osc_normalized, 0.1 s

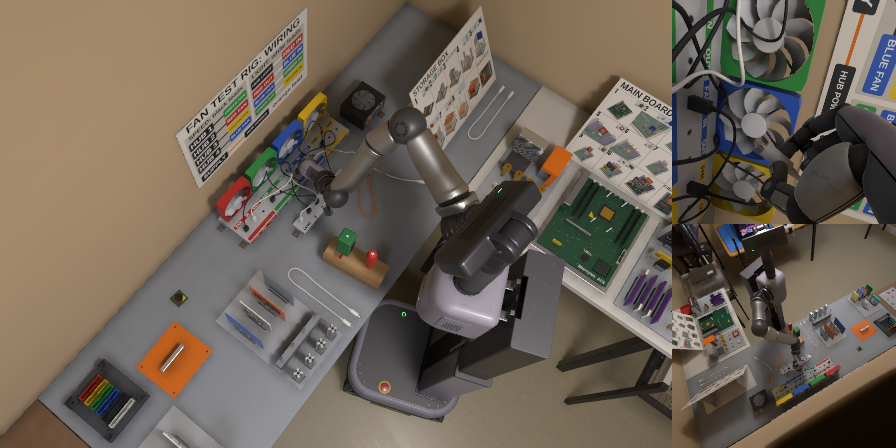R 514 -331 946, 4 -76 -64, 99 -4 12, 0, tips 15 33 89, 15 50 91, 6 38 52, -9 36 46. Base. Camera 286 414 2443, 7 -36 -93, -95 -29 5

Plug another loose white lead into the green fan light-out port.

[0.070, 0.027, -0.080, -0.058, 0.021, -0.088, 1.00, 0.000, 0.000, 0.000, 0.000, 0.000, 0.000, 0.000, 0.000, 0.000, 0.000, 0.000, 0.000, 0.000, 0.000, 0.000]
